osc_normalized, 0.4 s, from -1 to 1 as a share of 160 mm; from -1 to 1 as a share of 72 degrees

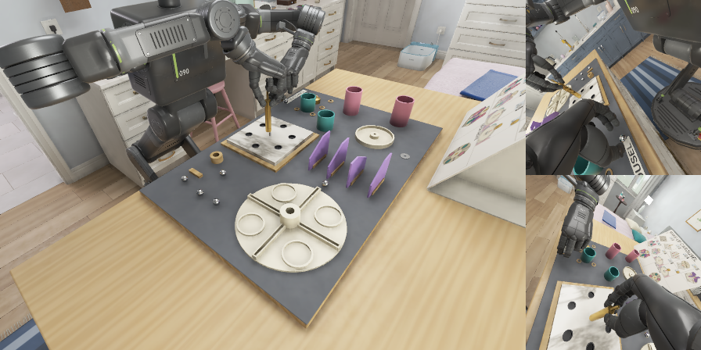R 416 -2 1018, 0 0 -100, 50 87 0, 6, tips 15 33 124, 25 56 126, 6 53 125, -10 41 57, -22 41 52. L 315 205 934, 0 0 -100, 0 100 0, 30, tips 15 -24 124, 24 -70 125, 6 -69 125, -10 -40 66, -21 -39 60. Base. Camera 841 -497 1341, -51 55 -66, 76 65 -5

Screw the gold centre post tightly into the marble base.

[0.009, 0.008, 0.002, 0.005, -0.003, -0.001, 1.00, 0.000, 0.000, 0.000, 0.000, 0.000, 0.000, 0.000, 0.000, 0.000, 0.002, 0.010, -0.005, 0.000, 0.000, 0.000, 0.000, 0.000, 0.000, 0.000, 0.000, 0.000, 0.38, 0.000, 0.000, 0.000, 0.000, 0.000, 0.000, 0.000, 0.000, 0.000, 0.000, 0.000, 0.000, 0.000, 0.000, 0.000, 0.000, 0.000, 0.000]
